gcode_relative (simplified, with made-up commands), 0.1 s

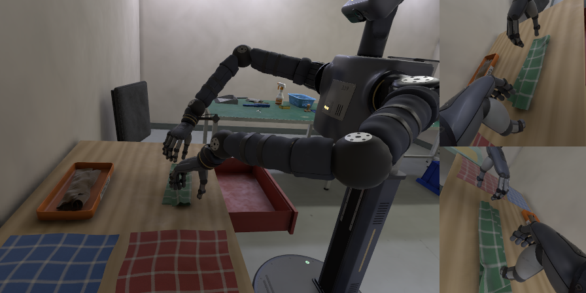R 611 -161 866, 13 20 -97, 53 82 24, 57, tips 15 11 125, 21 83 126, 4 82 125, -12 83 121, -27 86 109. L 581 69 863, 5 -5 -100, -68 73 -7, 57, tips 15 -11 124, 21 -83 125, 4 -83 125, -13 -83 122, -28 -85 109. Base. Camera 650 769 1279, -19 -91 -36, -98 17 9

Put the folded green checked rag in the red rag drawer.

T1 G91 G1 X3.3 Y0.3 Z-1.2 A-1.2 B1.1 C3.1 S57.3
T2 G91 G1 X1.6 Y-2.8 Z-0.3 A-0.1 B0.4 C-2.1 S57.0
